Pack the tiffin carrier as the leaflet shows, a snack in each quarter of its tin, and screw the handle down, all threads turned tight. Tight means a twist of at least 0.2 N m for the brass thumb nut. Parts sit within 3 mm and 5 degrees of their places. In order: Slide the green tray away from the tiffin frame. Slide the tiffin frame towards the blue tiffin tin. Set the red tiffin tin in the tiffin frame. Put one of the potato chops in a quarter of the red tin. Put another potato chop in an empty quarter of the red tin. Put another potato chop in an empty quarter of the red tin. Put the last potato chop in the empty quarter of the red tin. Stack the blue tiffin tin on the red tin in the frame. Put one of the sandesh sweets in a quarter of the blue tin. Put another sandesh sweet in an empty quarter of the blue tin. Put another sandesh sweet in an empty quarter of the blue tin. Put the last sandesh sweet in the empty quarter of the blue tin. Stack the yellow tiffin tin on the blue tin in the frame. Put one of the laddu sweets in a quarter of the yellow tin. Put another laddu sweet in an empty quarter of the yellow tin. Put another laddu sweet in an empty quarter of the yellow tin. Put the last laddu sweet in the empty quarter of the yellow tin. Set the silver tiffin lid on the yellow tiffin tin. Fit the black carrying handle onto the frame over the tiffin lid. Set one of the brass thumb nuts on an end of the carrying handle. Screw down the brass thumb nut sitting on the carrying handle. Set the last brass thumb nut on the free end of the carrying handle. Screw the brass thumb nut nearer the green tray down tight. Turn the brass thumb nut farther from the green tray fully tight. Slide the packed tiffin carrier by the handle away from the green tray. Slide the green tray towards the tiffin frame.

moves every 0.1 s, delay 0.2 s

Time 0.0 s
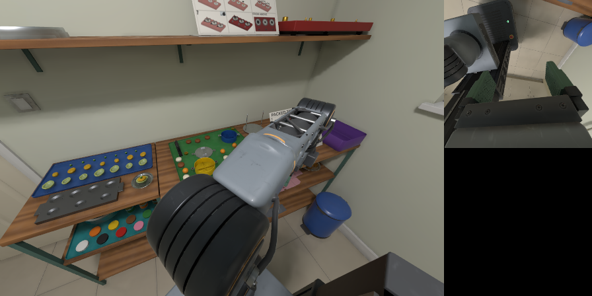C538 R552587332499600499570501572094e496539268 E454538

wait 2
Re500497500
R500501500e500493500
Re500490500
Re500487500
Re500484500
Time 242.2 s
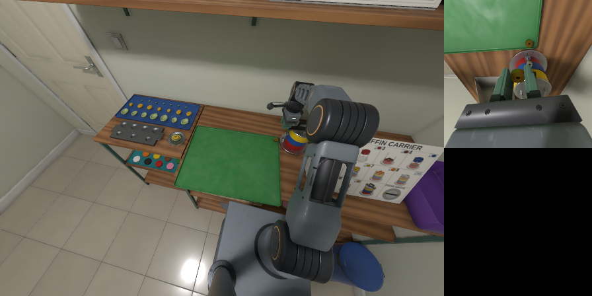C556 R580639384500600500503500600024e560555307 E514555

R548485502500491500500
R556489503500489500500
R558494503500483499500
R554498503500481499500
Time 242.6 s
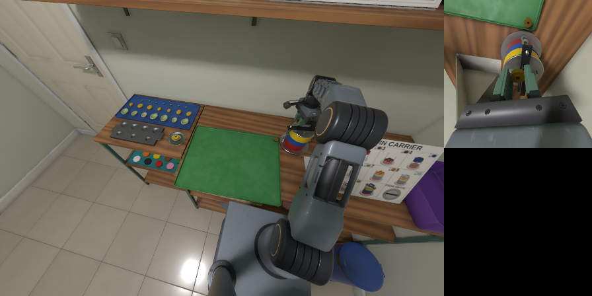C556 R598633385500600500481500598024e567558308 E514555

R547501502500483499500
R536508502500487500500
R526514502500491500500
R518516501500494499500
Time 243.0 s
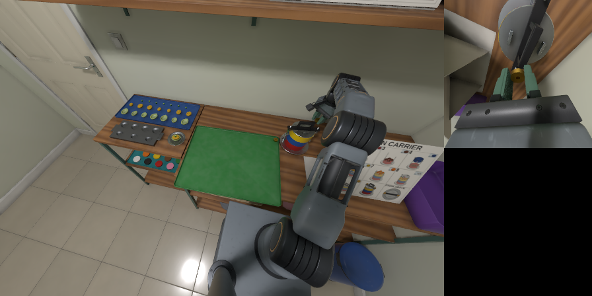C556 R619633386500600500457500590024e578569312 E514555

R512512500500496499500
R505507501
R501502501
hold
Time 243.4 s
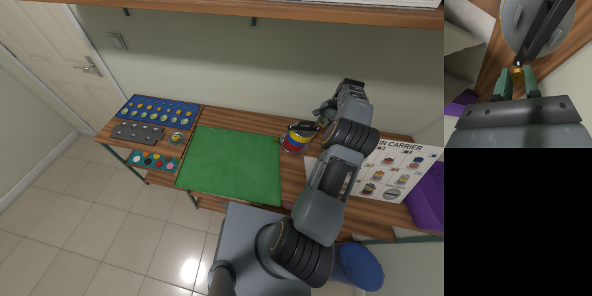C556 R627639386500600500449500586024e584577314 E514555

hold
hold
R500500500
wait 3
R501507500
R501513501
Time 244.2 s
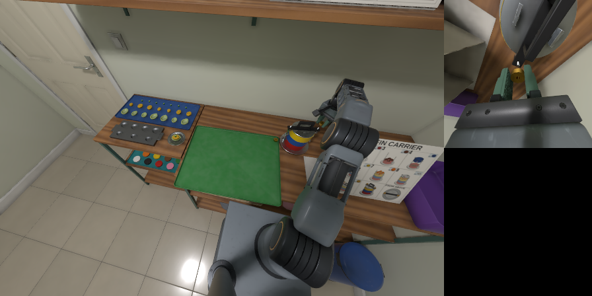C556 R627639387500600500449500586024e584577314 E514555

R501514501
R500510501
R500505500
R500502500
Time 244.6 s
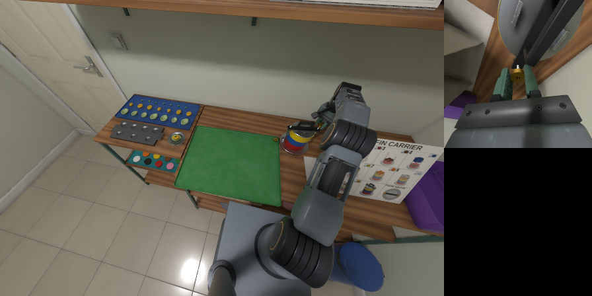C556 R627643387500600500449500586024e584579314 E514555

hold
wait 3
R499501500
hold
hold
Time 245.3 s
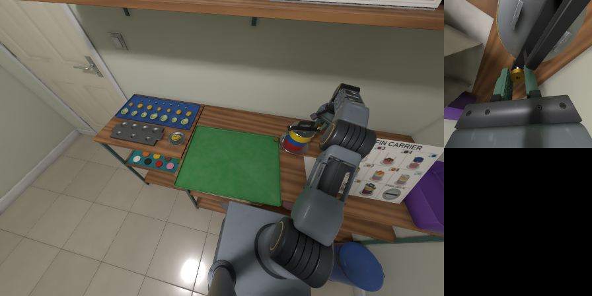C556 R627644387500600500449500586024e584579315 E514555

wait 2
R500501500
R500503500
R501504500
R501503500
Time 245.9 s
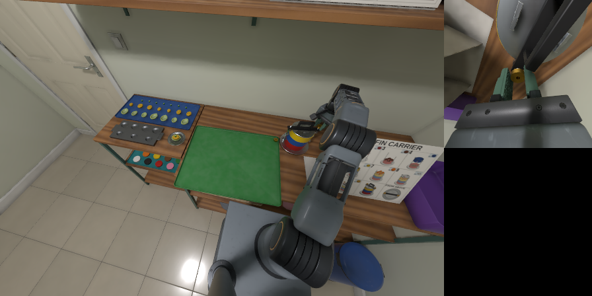C556 R627645387500600500449500586024e584579315 E514555

R500502500
hold
hold
R500500501500500500510
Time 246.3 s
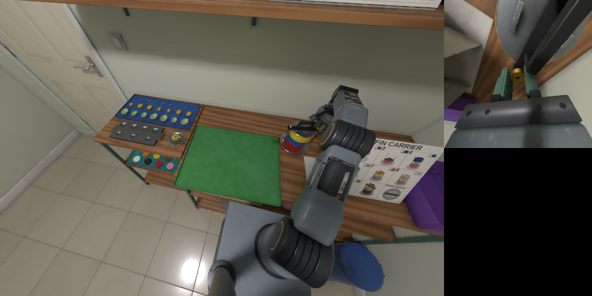C556 R627646387500600500449500586024e584580315 E514555

R500500501500500500504
hold
hold
R500499500
R500491499
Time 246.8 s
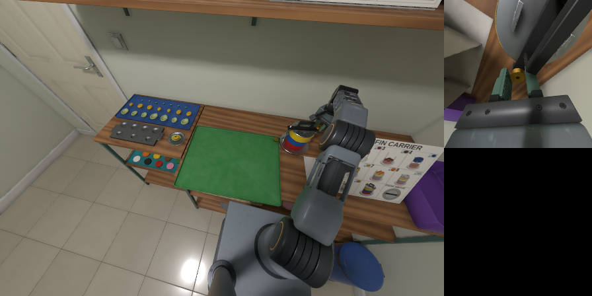C556 R627646387500600500449500586029e584580315 E514555

R500485499
R500488500500498500500
R501497500500496500500
R501508500
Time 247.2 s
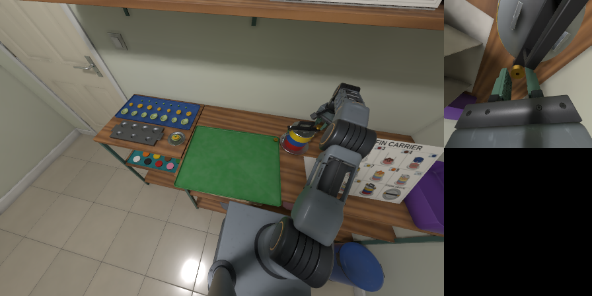C556 R627643387500600500449500586028e584579315 E514555

R500515500500499500490
R500513500
R500507500
R500502500
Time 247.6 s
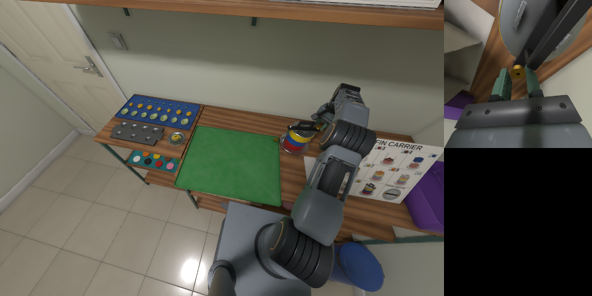C556 R627645387500600500446500584028e584580315 E514555

hold
hold
R500501500500500500492
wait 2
R500501500500523501500
R500501500501547501500
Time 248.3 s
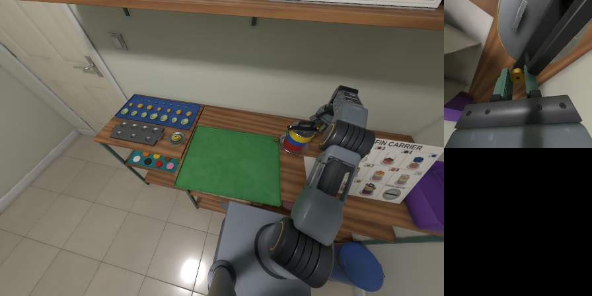C556 R627647387500600500446500584024e584580315 E514555

R500501500501557500500
R500501500501559500500
R500501501501558501500
R500501501501558501500
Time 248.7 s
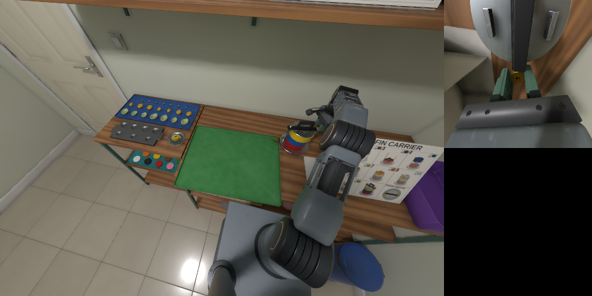C556 R627647387500600500497500600024e584580315 E514555

R500501501501558501500
R500501501501558500500
R500501501501558500500
R500501501501559500500
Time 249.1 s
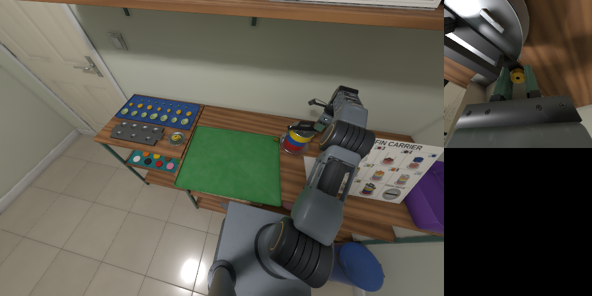C556 R627647387500600500574500568024e585580315 E514555

R500501501501558500500
R500501501501558500500
R501501501501558500500
R501501501501558500500
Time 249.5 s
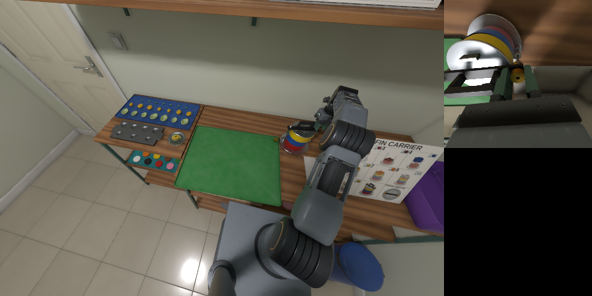C556 R627647387500600500599500489024e584580315 E514555

R501501501501558500500
R501501501501558500500
R501501501501559501500
R501501501501558501500
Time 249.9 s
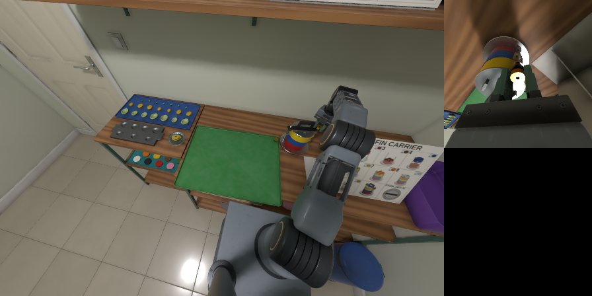C556 R627647387500600499557499418024e585580315 E514555

R501501501501558500500
R501501501501558500500
R501501501501558500500
R501501500501558500500
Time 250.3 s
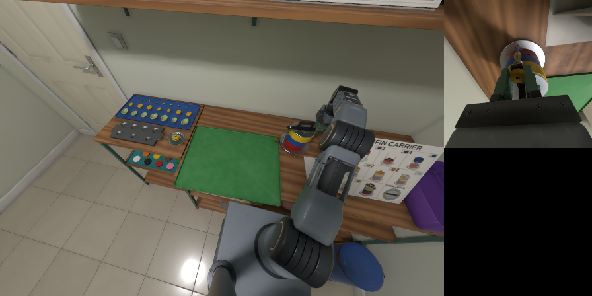C556 R627647387500600499475499403024e585581315 E514555

R501501500501558500500
R501501500501559500500
R501501500501559500500
R501501500501555500510
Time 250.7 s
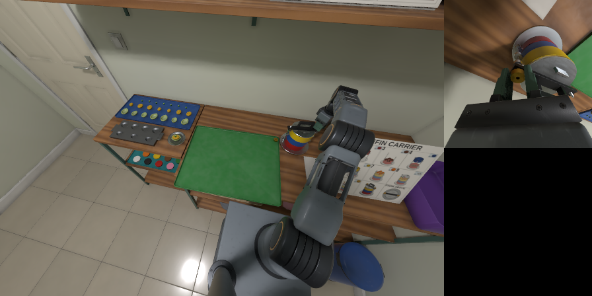C556 R627647387500600500411499455024e585581315 E514555

R500501500500535500506
hold
R500501500500502500500
hold
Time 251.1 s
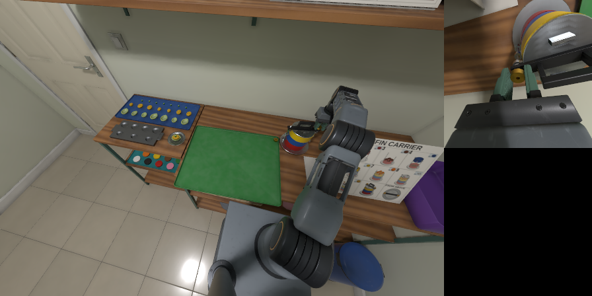C556 R627647387500600500403500525024e585580315 E514555

hold
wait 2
R500490500500487500500
R500481500500472499500
R500484500500458499500
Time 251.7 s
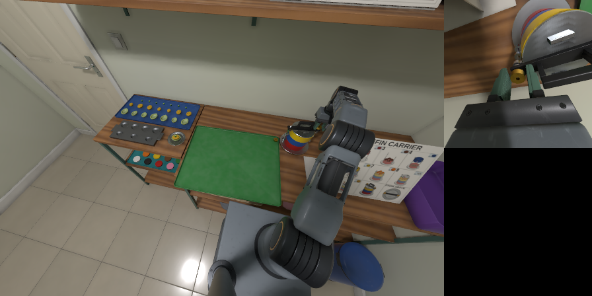C556 R627647387500600500404500527030e585581315 E514555

R500495500500449500500
R500500500499445500500
R500500499499445500500
R500500500500445500500
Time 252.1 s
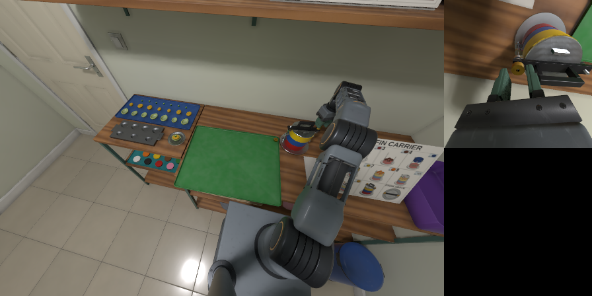C556 R627642387500600500404500472030e584579314 E514555

R501500500500444500500
R500500500500444499500
R500500500500445499500
R500500500499445499500
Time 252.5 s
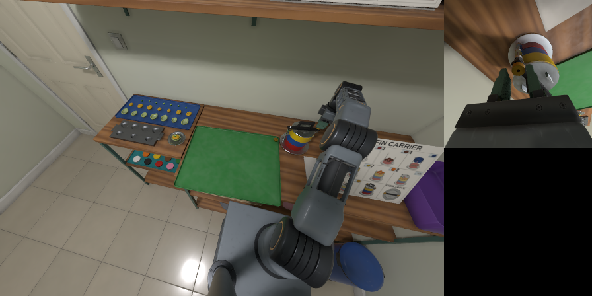C556 R627642387500600500455500411030e584579314 E514555

R500500500499444500500
R500500500499444500500
R500500500500444500500
R500500500500445500500
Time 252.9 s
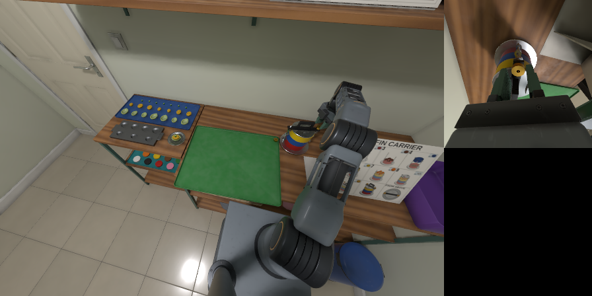C556 R627642387500600500534500406030e584579314 E514555

R500500500500445499500
R500500500499444499500
R500500500499444499500
R500500500499444500500
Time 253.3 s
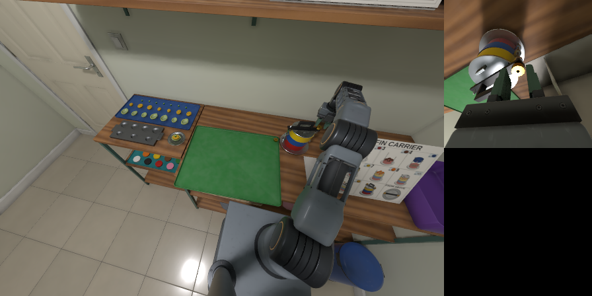C556 R627642387500600500592500461030e584579314 E514555

R500500500500445500500
R500500500500445500500
R500500500500444499500
R500500500499444499500
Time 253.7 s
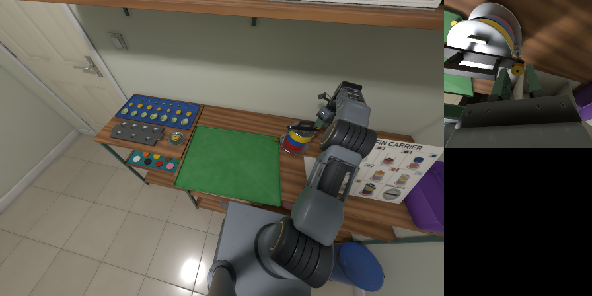C556 R627642387500600500591500541030e584579314 E514555

R500500500499444500500
R500500500500444500500
R500500500500445500500
R500500500500445499500
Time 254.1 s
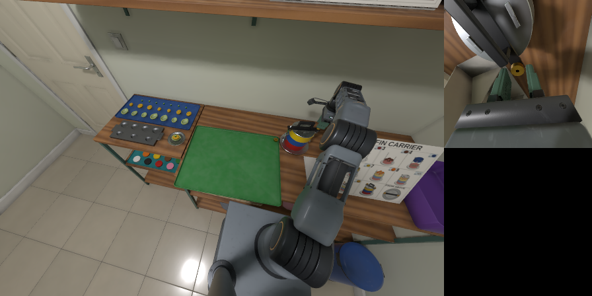C556 R627642387500600500533500594030e584579315 E514555

R500501500500448499500
R500508500500467500500
R500515500500487500488
R500514500
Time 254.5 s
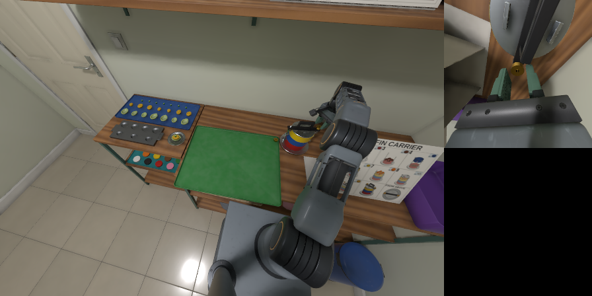C556 R627642387500600500455500590030e584579314 E514555

R500507500
R500502500
hold
hold
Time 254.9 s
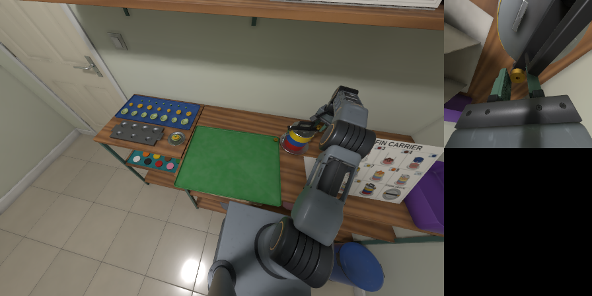C556 R627647387500600500445500584030e585580315 E514555

hold
hold
R500500500500524500492
R500500500500548500500
R500500500500558501500
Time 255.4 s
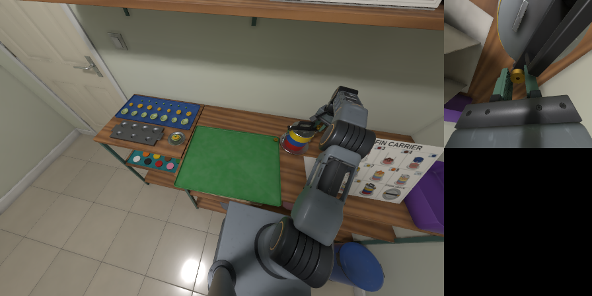C556 R627647387500600500448500586025e585580315 E514555

R500500500501558501500
R500500501501558500500
R500500501501558500500
R500500501501558500500
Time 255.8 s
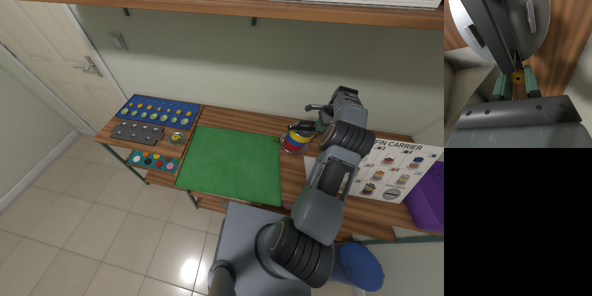C556 R627647387500600500529500596025e585580315 E514555

R500500501501558500500
R500500501501558500500
R500500501501558500500
R500500501501558500500
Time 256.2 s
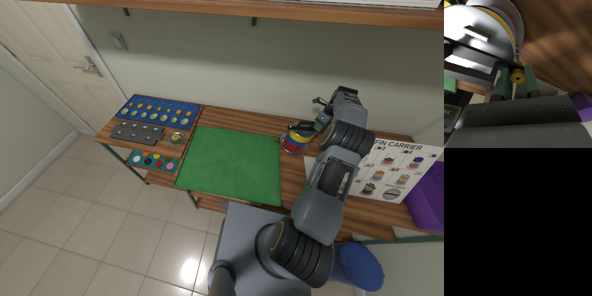C556 R627647387500600500591500541025e585580315 E514555

R500500501501558500500
R500500501501559500500
R501500501501558500500
R501500501501558500500
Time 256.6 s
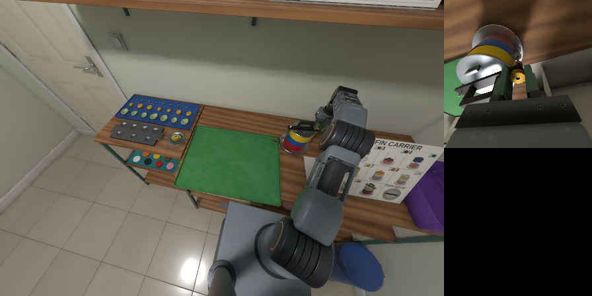C556 R627647387500600499591500458025e584580315 E514555

R501500501501558500500
R501500501502558500500
R501500501502558500500
R501500501501559500500
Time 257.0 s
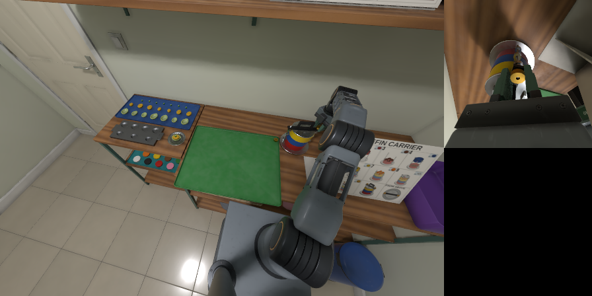C556 R627647387500600499528499404025e585581315 E514555

R501500501501558501500
R501500501501558500500
R501500500501558500500
R501500500501558500500
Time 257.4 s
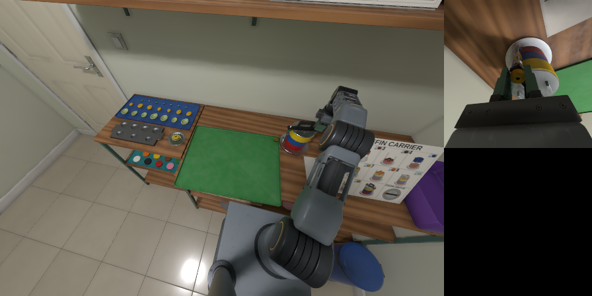C556 R627647387500600500446499416025e585581315 E514555

R501500500501559500500
R501501500501559500500
R500501500501554500510
R500500500500534500505
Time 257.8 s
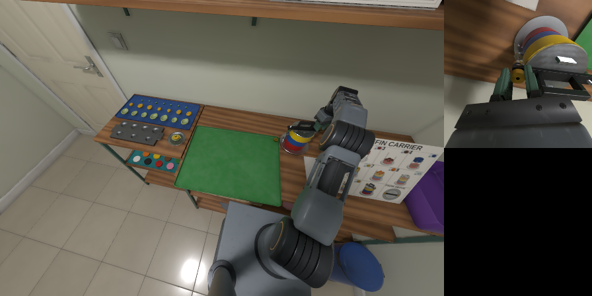C556 R627647387500600500401500486025e585580315 E514555

R500500500500513500500
hold
R500500500500500500500
hold
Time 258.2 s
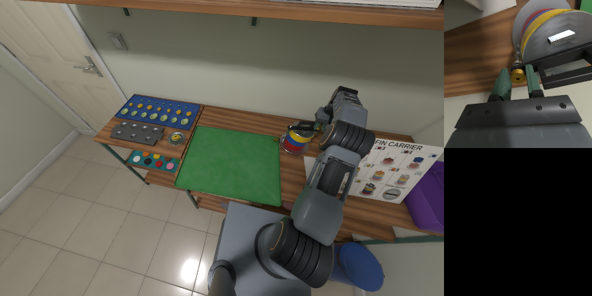C556 R627647387500600500404500527033e585580315 E514555

hold
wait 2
R500490500500487500500
R500481500500472500500
R500484500500458500500
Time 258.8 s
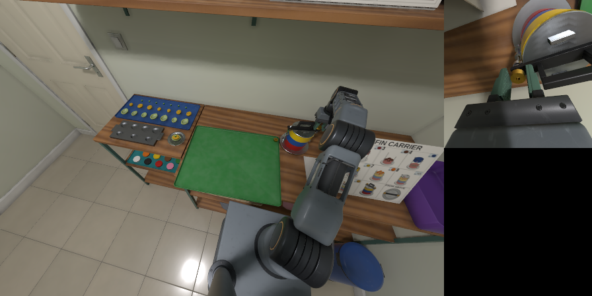C556 R627647387500600500404500527030e584580315 E514555

R500495500499450500500
R500500500499446499500
R500500500500444499500
R500499500500444500500
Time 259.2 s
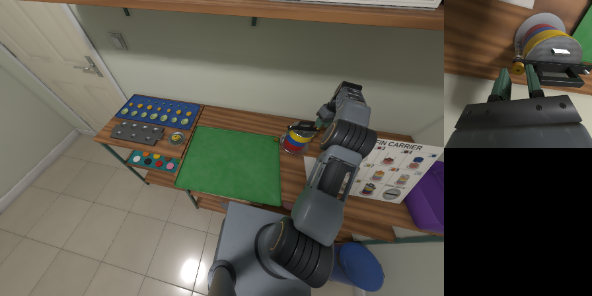C556 R627642387500600500404500472030e584579315 E514555

R500500500499444500500
R500500500499445500500
R500500500500445500500
R500500500500444500500
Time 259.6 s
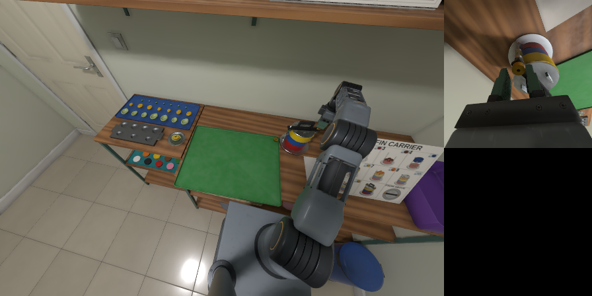C556 R627642387500600500455500411030e584579314 E514555

R500500499500444499500
R500500500499444499500
R500500500499445499500
R500500500499445500500
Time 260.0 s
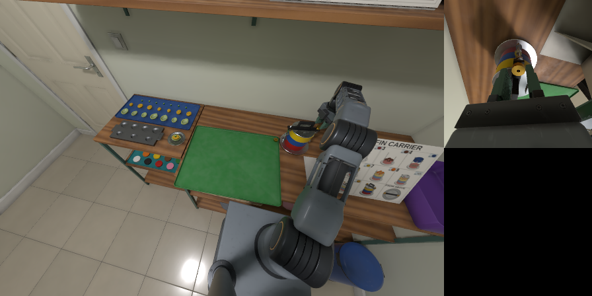C556 R627642387500600500535500406030e584579314 E514555

R500500500500444500500
R500500500500444500500
R500500500499445500500
R500500500499445499500
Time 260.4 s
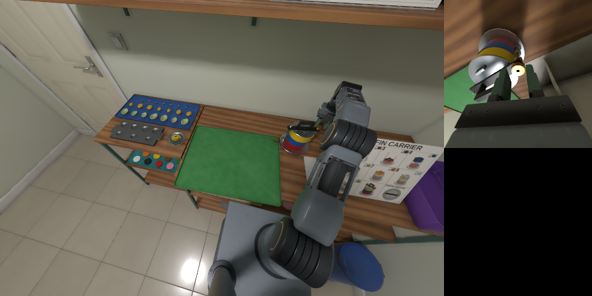C556 R627642387500600500592500461030e584579314 E514555

R500500500500444499500
R500500500500444500500
R500499500500445500500
R500500500499445500500
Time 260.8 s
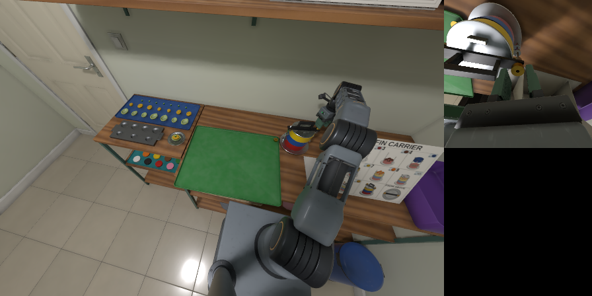C556 R627642387500600500591500541030e584579314 E514555

R500500500499444499500
R500500500500444499500
R500500500500444500500
R500500500500444500500
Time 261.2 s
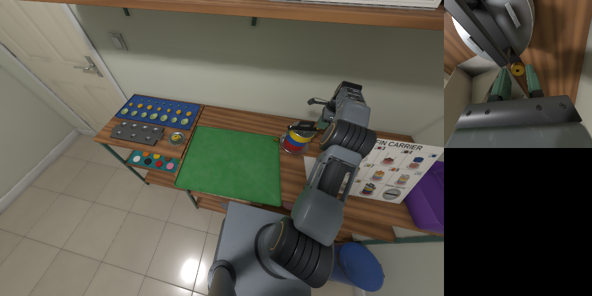C556 R627642387500600500533500594030e584579315 E514555

R500502500500448500500
R500509500500467500500
R500515500500488500488
R500514500
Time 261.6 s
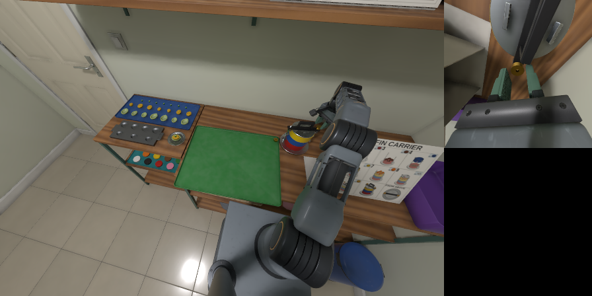C556 R627642387500600500455500589030e584579314 E514555

R500507500
R500502500
hold
hold
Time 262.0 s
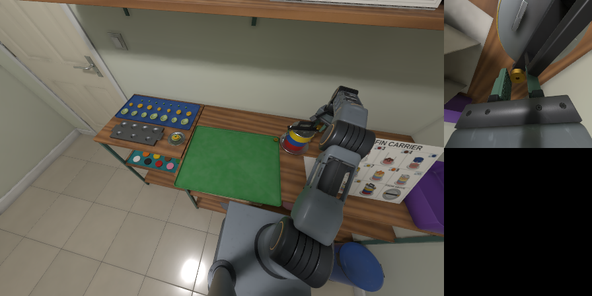C556 R627647387500600500446500584026e585580315 E514555

R500501500500500500491
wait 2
R500501500500524500500
R500501500500548500500
R500501500500557500500
R500501501500558500500
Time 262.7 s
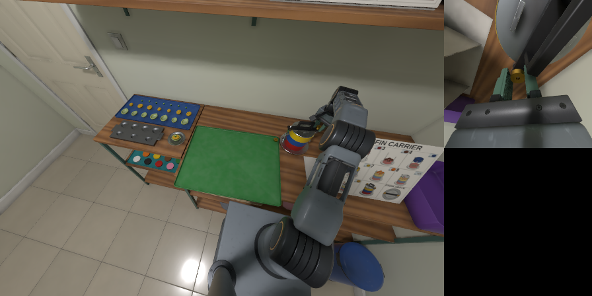C556 R627647387500600500457500590025e585580315 E514555

R500501501501558500500
R500501501501558500500
R500501501501558501500
R500501501501558501500
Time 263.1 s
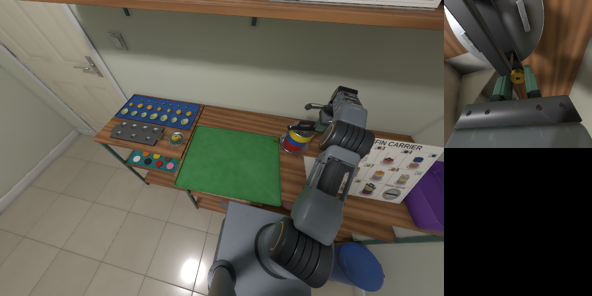C556 R627647387500600500539500592025e585580315 E514555

R500501501501558500500
R500501501501559500500
R500501501501559500500
R500501501501558500500
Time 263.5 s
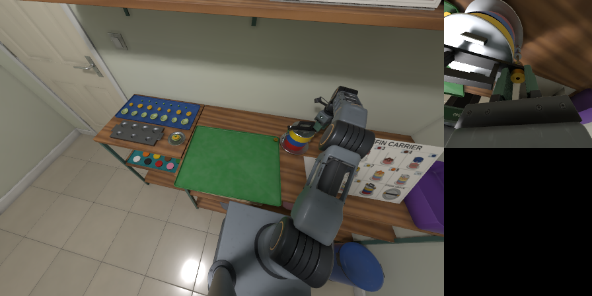C556 R627647387500600500595500531025e585580315 E514555

R500501501501558500500
R501501501501558500500
R501501501501558501500
R501501501501558501500
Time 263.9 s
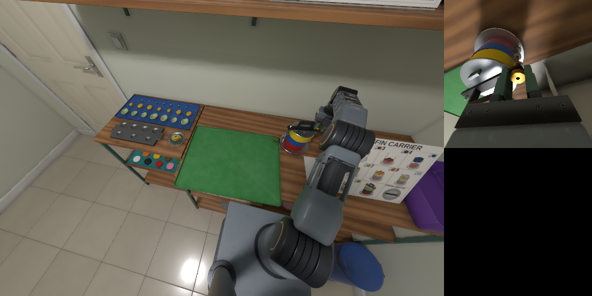C556 R627647387500600500586500449025e584580315 E514555

R501501501501558501500
R501501501501558500500
R501501501501558500500
R501501501501558500500
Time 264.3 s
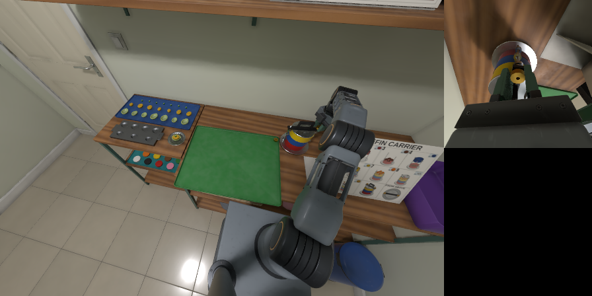C556 R627647387500600499518500402025e585581315 E514555

R501501501501559500500
R501501501501558500500
R501501501501558500500
R501501500501558500500
